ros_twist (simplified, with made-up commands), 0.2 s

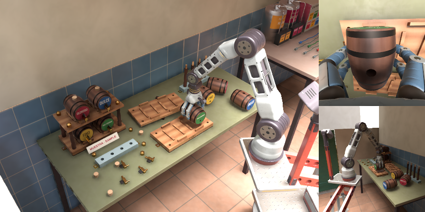R 634 -303 116, -2 -1 -100, 81 59 -2, 95, tips 18 -56 148, 18 55 147, -18 55 147, -18 -56 147. Base. Camera 925 1133 1329, -5 -78 -63, -100 6 0

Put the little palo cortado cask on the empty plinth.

twist: {linear: {x: 0.011, y: 0.008, z: -0.023}, angular: {x: -0.01, y: 0.02, z: -0.05}}
gripper: {position: 0.080}
thumb: {thumb_x: 0.000, thumb_y: 0.000, thumb_z: 0.000}
index: {index_x: 0.000, index_y: 0.000, index_z: 0.000}
middle: {middle_x: 0.000, middle_y: 0.000, middle_z: 0.000}
ring: {ring_x: 0.000, ring_y: 0.000, ring_z: 0.000}
cmd_vel: {linear: {x: 0.000, y: 0.000}, angular: {z: 0.00}}
